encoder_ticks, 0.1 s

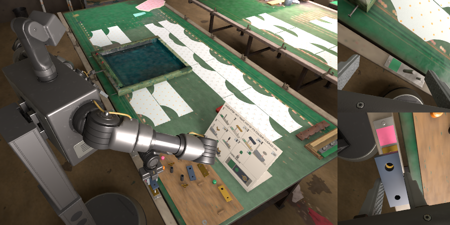R joints 61 39 -123 125 -57 -47 -84, 245 -262 864, 0 0 -100, 95 -30 0, 34. L joints 54 77 -101 113 -13 -25 -73, 429 426 939, 50 -18 -85, 0 -98 20, 110. Torso joints 916. Base. Camera -140 -758 1960, 51 50 -70, 69 -72 -1
2740,2492,654,3474,1405,1514,1094,34,2658,2918,900,3338,1900,1761,1212,110,916,0,0,2048

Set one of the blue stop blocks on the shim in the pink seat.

2740,2495,655,3472,1407,1516,1089,0,2658,2919,900,3339,1900,1761,1212,110,916,0,0,2048
